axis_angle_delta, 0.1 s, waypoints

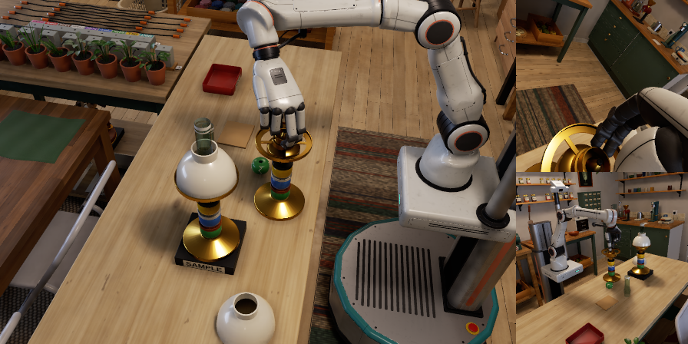R 543 195 267, -1 0 -100, -53 85 1, 43, tips 21 33 177, 34 97 178, 9 96 178, -14 57 94, -30 55 84. Base. Camera 459 1119 1052, 11 -70 -71, -98 -18 2

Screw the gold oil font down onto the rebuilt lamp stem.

position: 0.0 -0.1 0.0; rotation: -0.03 0.01 -1.00 20.3; gripper: 2.7; thumb: 0.2 1.5 -0.3; index: -0.1 -0.7 -0.2; middle: -0.1 -0.6 -0.3; ring: 0.0 0.0 -0.6; little: 0.1 0.1 -0.6
base: 0.0 0.0 0.0
